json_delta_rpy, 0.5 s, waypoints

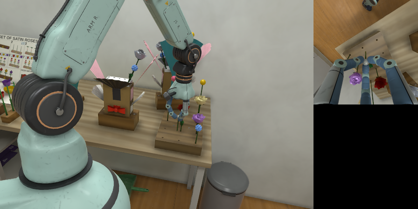R 168 -423 110, 0 0 -100, 100 1 0, 10, tips 0 -13 146, 11 7 146, -11 6 146. Base. Camera -524 -73 570, 83 -31 -47, -31 -95 7

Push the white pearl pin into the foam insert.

{"arm": {"position": {"x": 39.6, "y": 45.0, "z": 103.5}, "rotation": {"roll": -0.6, "pitch": -1.0, "yaw": 0.5}, "grip": 0.00, "thumb": {"thumb_x": 0.0, "thumb_y": 15.0, "thumb_z": -8.0}, "index": {"index_x": -17.0, "index_y": -10.0, "index_z": -11.0}, "middle": {"middle_x": 19.0, "middle_y": -11.0, "middle_z": -12.0}}}
